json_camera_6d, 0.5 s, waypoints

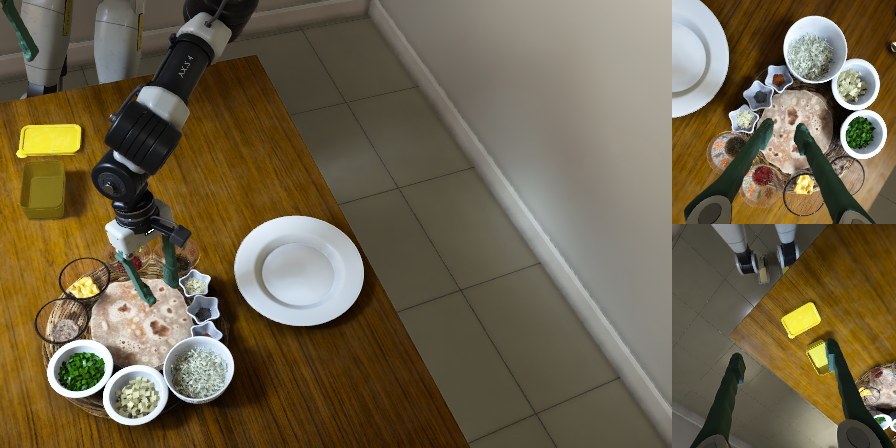R -636 -336 1340, -13 59 80, 97 23 -1, 124. L -307 108 1243, 5 76 65, -67 50 -54, 33. Camera 1202, 13 -59 -80
{"right": {"position": [-0.636, -0.336, 1.340], "rotation": [0.186, -0.777, 0.602, 0.974, 0.228, -0.006], "gripper": 0.124}, "left": {"position": [-0.307, 0.108, 1.243], "rotation": [0.736, 0.408, -0.540, -0.675, 0.504, -0.539], "gripper": 0.033}}

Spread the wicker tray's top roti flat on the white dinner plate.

{"right": {"position": [-0.637, -0.336, 1.340], "rotation": [0.186, -0.779, 0.599, 0.974, 0.227, -0.007], "gripper": 0.124}, "left": {"position": [-0.304, 0.143, 1.311], "rotation": [0.686, 0.440, -0.580, -0.716, 0.548, -0.432], "gripper": 0.033}}
